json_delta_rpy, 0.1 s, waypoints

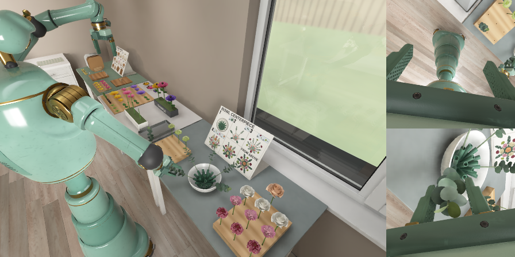R 284 -444 968, 50 -50 -71, 58 -41 70, 43. L 486 69 1493, 0 0 -100, 0 -100 0, 110. Base. Camera -317 -873 1816, 70 37 -61, 44 -90 -3

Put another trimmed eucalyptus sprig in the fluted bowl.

{"right": {"position": {"x": 7.0, "y": -10.3, "z": -10.8}, "rotation": {"roll": 0.6, "pitch": 0.2, "yaw": -0.3}, "grip": 0.31}, "left": {"position": {"x": 0.1, "y": 0.0, "z": 0.2}, "rotation": {"roll": 0.0, "pitch": -0.1, "yaw": 0.0}}, "base": {"forward": 0.3, "left": -0.7, "turn_left": 0.0}}
